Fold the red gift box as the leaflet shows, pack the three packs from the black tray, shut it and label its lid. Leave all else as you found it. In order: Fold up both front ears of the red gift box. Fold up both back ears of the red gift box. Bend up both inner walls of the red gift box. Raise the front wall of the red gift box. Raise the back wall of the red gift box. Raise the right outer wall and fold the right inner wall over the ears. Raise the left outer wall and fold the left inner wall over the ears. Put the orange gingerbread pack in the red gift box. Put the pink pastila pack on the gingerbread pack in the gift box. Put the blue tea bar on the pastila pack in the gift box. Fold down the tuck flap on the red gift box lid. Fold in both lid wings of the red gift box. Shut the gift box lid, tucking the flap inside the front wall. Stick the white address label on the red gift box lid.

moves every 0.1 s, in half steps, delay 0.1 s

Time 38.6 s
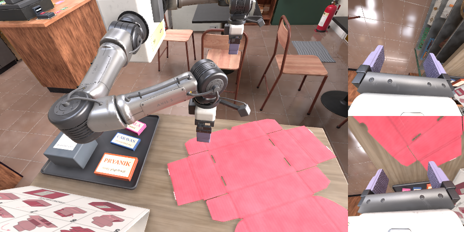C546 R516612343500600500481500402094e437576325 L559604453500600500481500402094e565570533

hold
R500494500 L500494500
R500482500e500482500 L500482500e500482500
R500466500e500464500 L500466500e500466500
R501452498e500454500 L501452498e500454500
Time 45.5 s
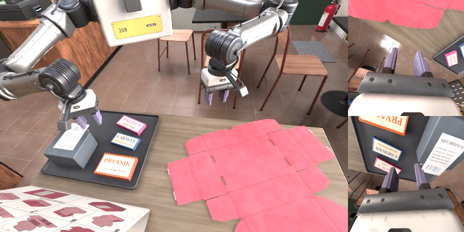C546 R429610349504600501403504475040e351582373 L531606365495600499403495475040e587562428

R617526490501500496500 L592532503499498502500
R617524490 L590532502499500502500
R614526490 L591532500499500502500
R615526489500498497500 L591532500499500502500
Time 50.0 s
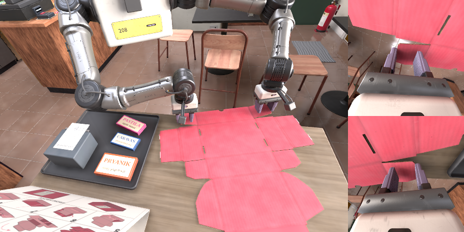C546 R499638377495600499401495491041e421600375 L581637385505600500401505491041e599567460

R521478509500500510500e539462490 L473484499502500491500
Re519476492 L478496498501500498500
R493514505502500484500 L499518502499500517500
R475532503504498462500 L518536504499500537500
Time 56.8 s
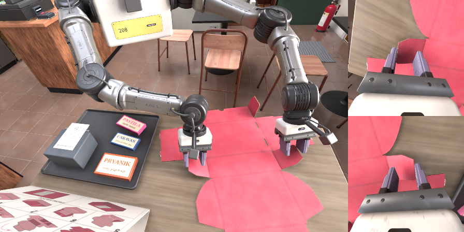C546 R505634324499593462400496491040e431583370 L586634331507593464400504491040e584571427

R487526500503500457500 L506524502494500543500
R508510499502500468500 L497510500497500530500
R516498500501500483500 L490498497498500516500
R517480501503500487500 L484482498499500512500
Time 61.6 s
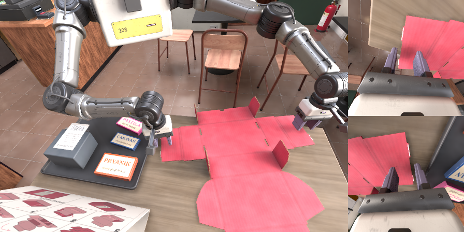C546 R479640348509600501401509491040e397598369 L608640359491600499401491491040e589572435

R510520500 L491520498
R516508500 L484510498
R523508500 L477510497
R523506503 L472508496
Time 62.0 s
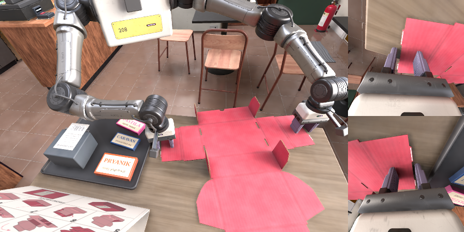C546 R482642348507600501401507492041e400598370 L607641359493600499401493491040e589572435

R518502504 L477504497500500503500
R512494504500498500500 L481496498500500500500
R515480504498498509500 L478482498502502491500e507482508
R519466505498500519500 L477468494502502481500e509468507
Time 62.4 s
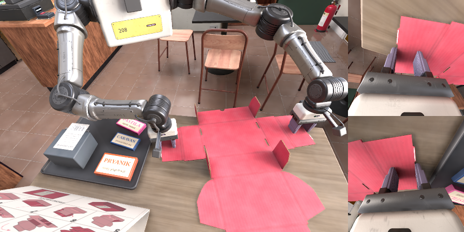C546 R482641348501600500400501491041e403597369 L605640360498600500400498491041e590571436

R529458505498500522500 L472462493503500477500e509470502
R533462506498500522500 L468466493502500478500
R531474506498500516500 L465478496502502484500
hold
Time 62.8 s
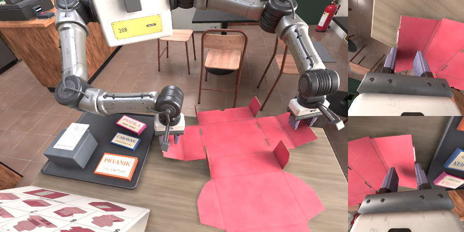C546 R485633348483598499402483492042e414590367 L603632359517599501402517491041e591565437

R492522504503500477500e456518501 L501524498498502522500
R466548501505498451500 L527550501496500550500
R468550503504500442500 L523550503494500559500
R486530502503500451500 L508530503495500549500
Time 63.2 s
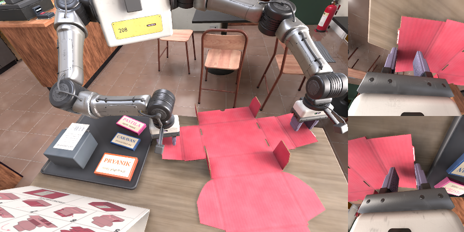C546 R481638348502600501400503491040e404594368 L606638359496600500400497491040e590568436

R508510499502500471500 L496512499496500525500
R517500498501500493500 L490500497
R517486501499500504500 L484486498501500496500
R516470502499500507500 L483470499502500491500
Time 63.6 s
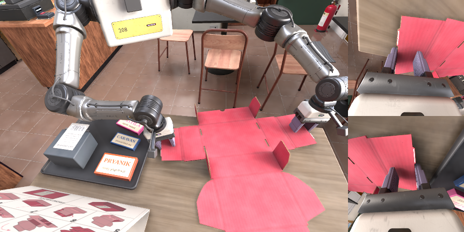C546 R482641348518598502402518491041e395600371 L605640359481598498402481491040e588573434

R525458504499500507500 L474460497501500493500
R532456505 L468458495501500496500
R541458506 L458462495
R545466507 L454468494
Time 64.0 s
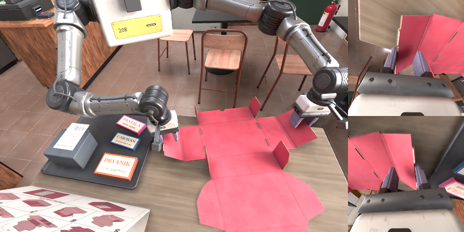C546 R487630348513599501401513491041e402595368 L601630359487599499401487490041e591567438

R546476506 L451476495
R543486506 L451484495
R536496506500500500500 L455496495e501492498
R532504505 L462506496
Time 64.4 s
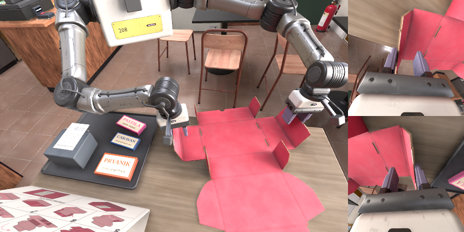C546 R495626349514599501401514491040e409593368 L593626358487599499401487491040e592566439

R525518504499500504500 L474518497501500496500
R515526504499500512500 L484528500500500490500
R503530502498500516500 L494530501500500484500
R494526501498500516500e520492500 L502528501501500483500
